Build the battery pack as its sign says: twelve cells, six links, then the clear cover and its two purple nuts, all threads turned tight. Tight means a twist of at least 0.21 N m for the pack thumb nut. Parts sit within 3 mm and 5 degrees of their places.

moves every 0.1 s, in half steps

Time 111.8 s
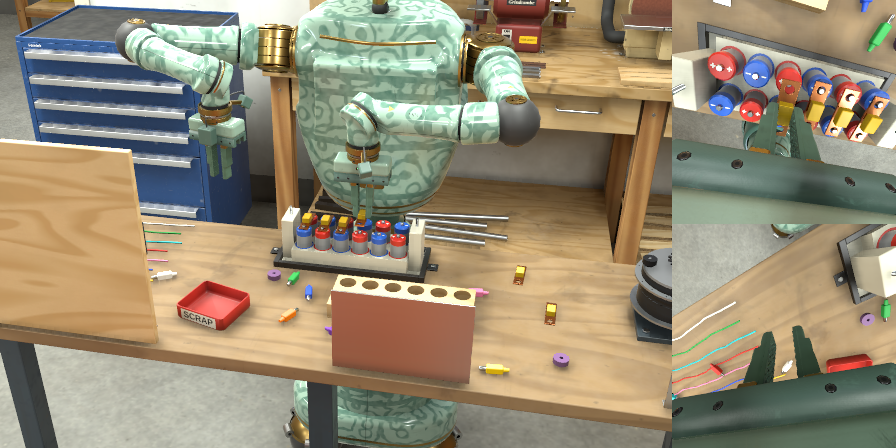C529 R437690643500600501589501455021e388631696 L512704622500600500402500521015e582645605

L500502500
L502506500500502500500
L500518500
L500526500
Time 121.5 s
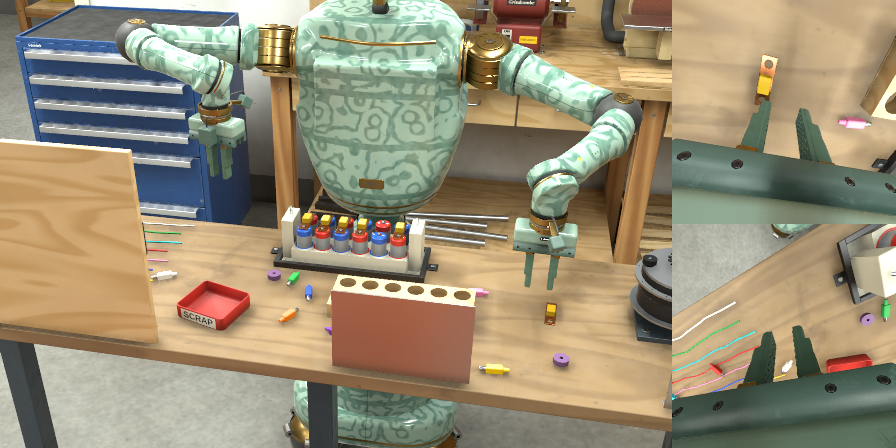C529 R437690643500600501589501455021e388631696 L597719575501600501403500526030e640654631

L549520466498502500500
L520508485
hold
hold
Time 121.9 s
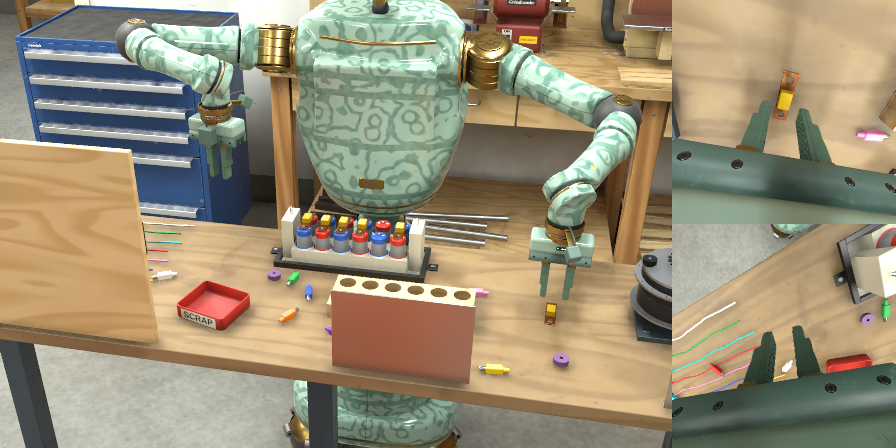C529 R437690643500600501589501455021e388631696 L602721572500600501404500527030e640655632

hold
hold
L498520502
L498538502
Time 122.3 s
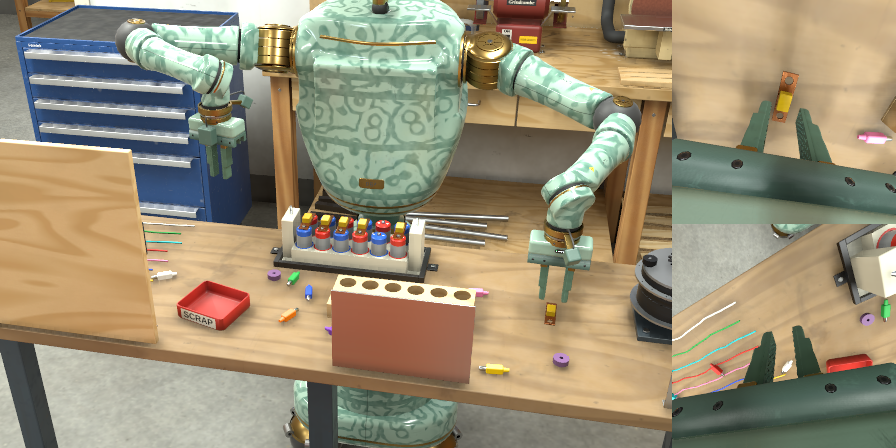C529 R437690643500600501589501455021e388631696 L602724572501600501404500527030e639656632

L498538502
L500528500
L500520500
L500514500500500500470
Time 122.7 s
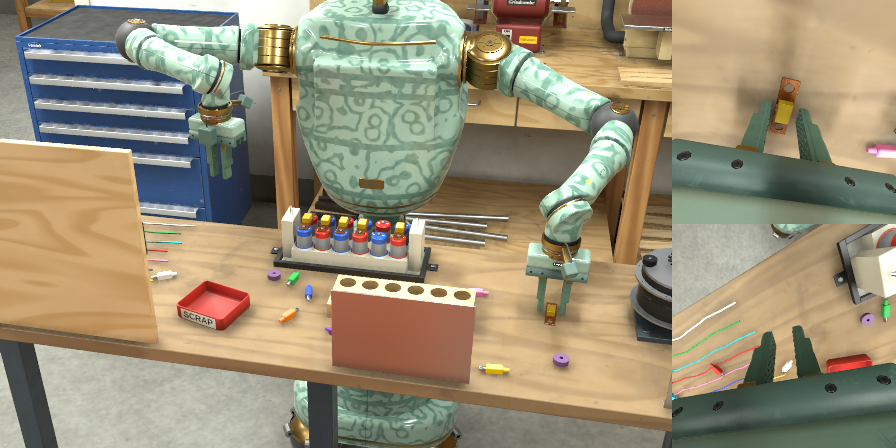C529 R437690643500600501589501455021e388631696 L602730572500600501404500527030e638658631

L500506502
hold
hold
L500494500
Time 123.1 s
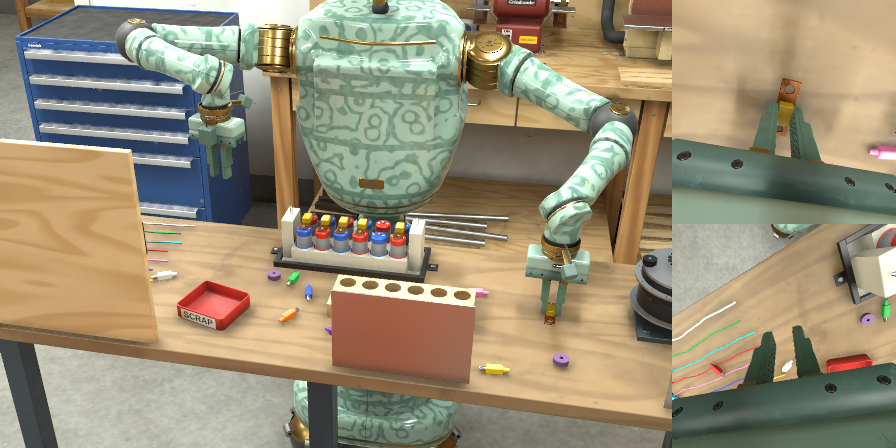C529 R437690643500600501589501455021e388631696 L602730572501600501404500527015e638659631

L500470500
L500440502
L498418502
L491410506
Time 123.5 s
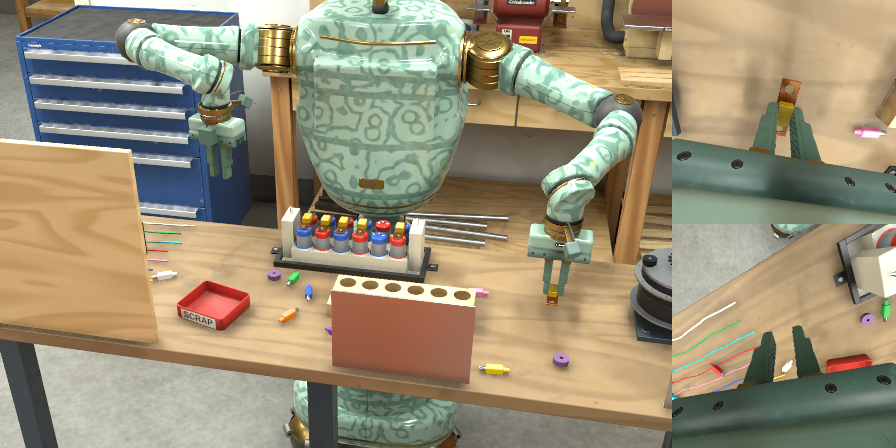C529 R437690643500600501589501455021e388631696 L601717572500600500404500527015e640655632

L467420522
L439434538
L415450552
L402460560500498500500
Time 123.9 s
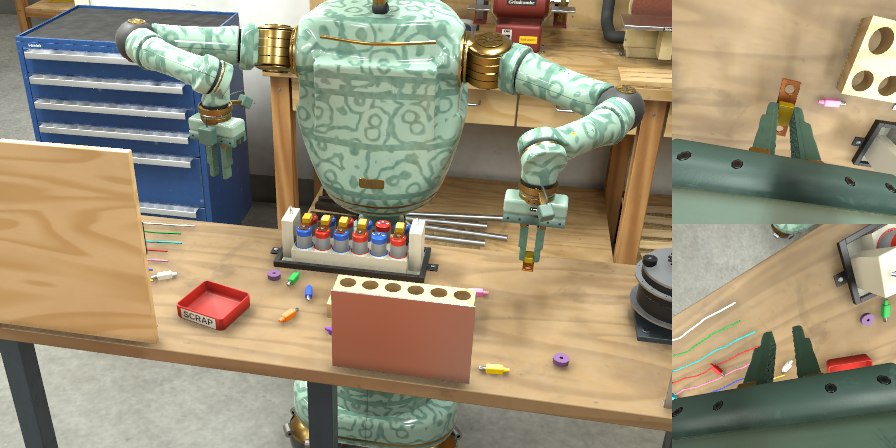C529 R437690643500600501589501455021e388631696 L587704580501600500404501527015e640650631

L397468565e471484470
L395474565502498500500e464480463
L393478566502498500500
L393484566502498502500
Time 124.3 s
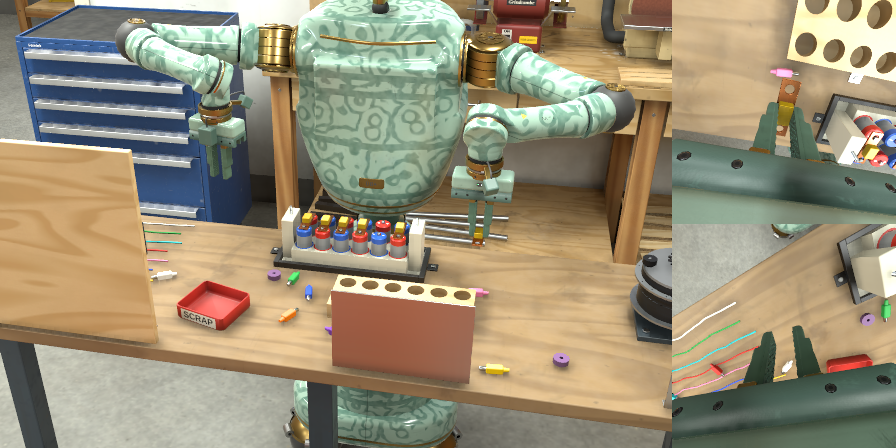C529 R437690643500600501589501455021e388631696 L565698594501600500403501525015e632646623

L393486566502498502500
L393490568500498502500
L393496568500498500500
L393502566500496500500
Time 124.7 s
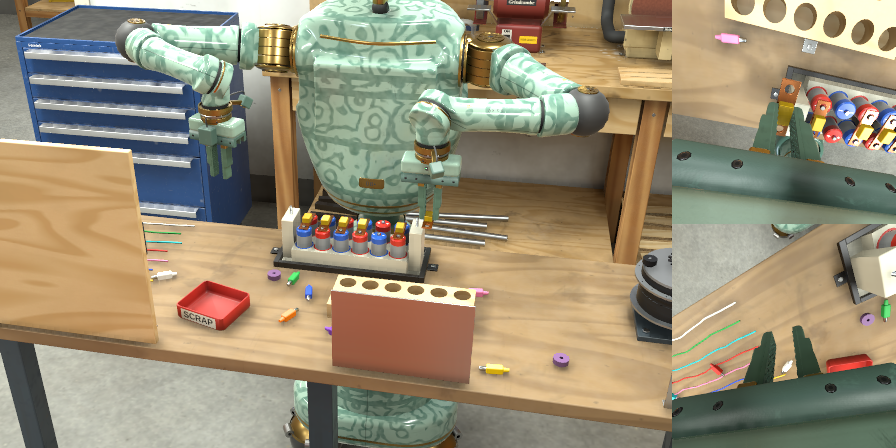C529 R437690643500600501589501455021e388631696 L542697607501600500403501523015e616644613

L395510564
L400518561500498502500
L424528547
L452536530
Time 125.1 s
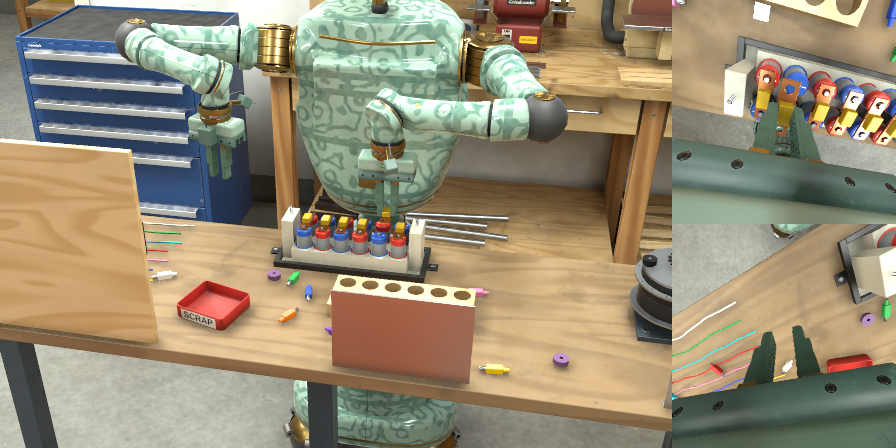C529 R437690643500600501589501455021e388631696 L524702618501600500402501522015e595644606

L478526516
hold
hold
hold
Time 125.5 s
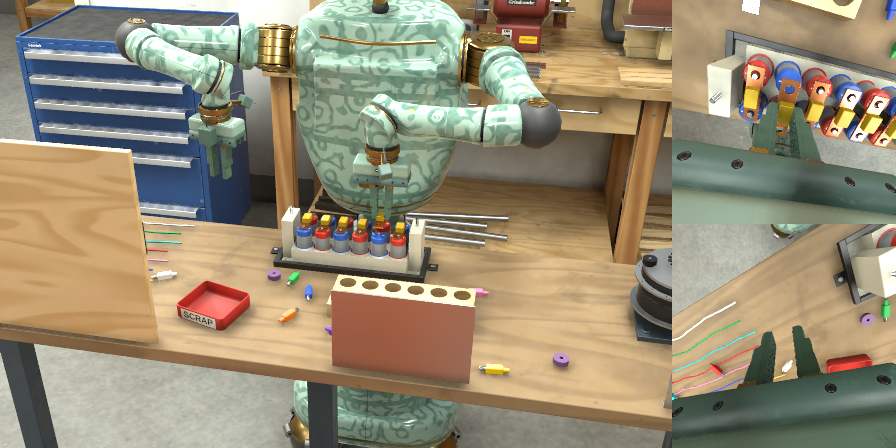C529 R437690643500600501589501455021e388631696 L522704620501600500402501522015e593647606

L500502500
L500506500502500500500
L502518502
L502528502
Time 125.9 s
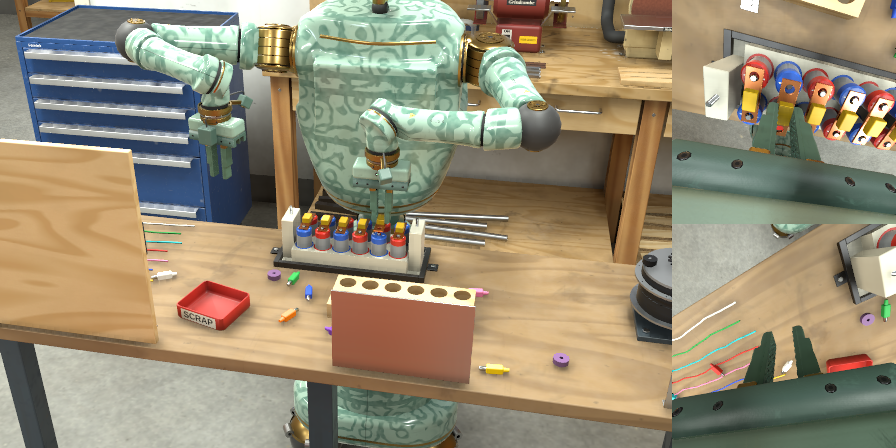C529 R437690643500600501589501455021e388631696 L522707620501600501402501522015e593648606

L500526500
L500516500
hold
hold
hold
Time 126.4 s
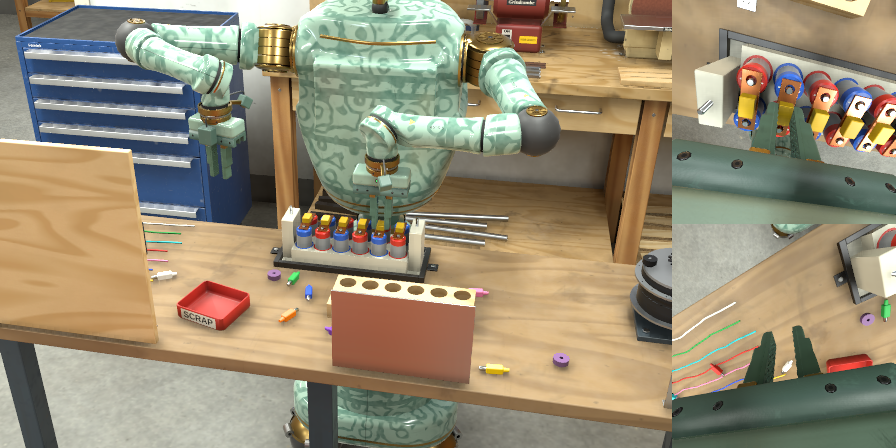C529 R437690643500600501589501455021e388631696 L522710620501600501402500522015e593651607

L500502502500500500510
L500502502498500500506
hold
hold
